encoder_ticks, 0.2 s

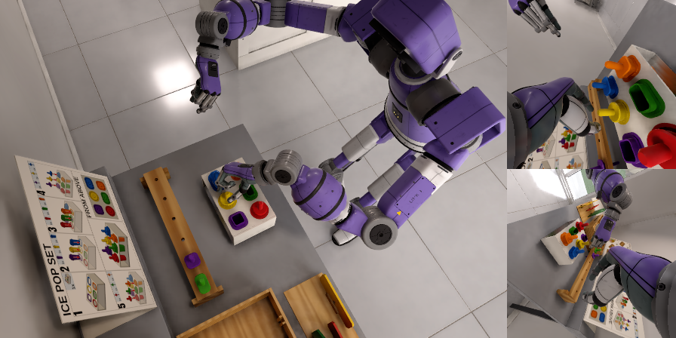R joints 84 57 -35 94 94 -70 -78, 591 -253 243, 61 1 -79, -1 100 0, 15, tips 15 26 124, 15 68 126, 6 44 74, -10 40 66. L joints 79 20 -49 99 33 -68 -28, 621 1 156, 61 19 -77, -32 95 -2, 14, tips 15 -26 125, 15 -68 125, 7 -42 73, -10 -40 66. Torso joints 425. Base. Camera 788 426 1234, -23 -38 -90, -89 45 3
2999,2692,1646,3119,3123,1253,1163,15,15,26,124,15,68,126,6,44,74,-10,40,66,2950,2273,1489,3170,2426,1271,1727,14,15,-26,125,15,-68,125,7,-42,73,-10,-40,66,425,0,0,2048

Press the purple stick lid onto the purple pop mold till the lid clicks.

2999,2692,1646,3119,3122,1253,1164,15,16,26,124,15,68,125,6,44,73,-10,40,66,2997,2275,1514,3089,2492,1279,1674,14,15,-26,125,15,-68,125,6,-43,74,-10,-40,66,425,0,0,2048
